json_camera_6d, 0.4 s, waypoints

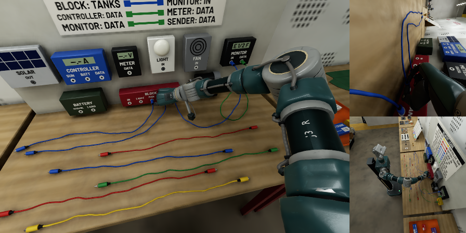R -56 -74 764, -17 -2 99, -97 16 -16, 3, tips 18 34 106, 19 58 108, 7 45 63, -10 43 56, -22 42 51. Base. Head -12 45. Camera 522, 0 -71 -71
{"arm": {"position": [-0.056, -0.074, 0.764], "rotation": [0.157, 0.986, 0.052, -0.973, 0.163, -0.161], "gripper": 0.003, "thumb": [0.018, 0.034, 0.106], "index": [0.019, 0.058, 0.108], "middle": [0.007, 0.045, 0.063], "ring": [-0.010, 0.043, 0.056], "little": [-0.022, 0.042, 0.051]}, "base": [0.000, 0.000, 0.000], "head": [-0.210, 0.784]}

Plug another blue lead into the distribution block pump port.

{"arm": {"position": [-0.058, -0.075, 0.765], "rotation": [0.157, 0.986, 0.052, -0.973, 0.163, -0.161], "gripper": 0.000, "thumb": [0.018, 0.042, 0.102], "index": [0.020, 0.049, 0.102], "middle": [0.007, 0.045, 0.062], "ring": [-0.010, 0.044, 0.055], "little": [-0.021, 0.042, 0.051]}, "base": [0.000, 0.000, 0.000], "head": [-0.210, 0.784]}
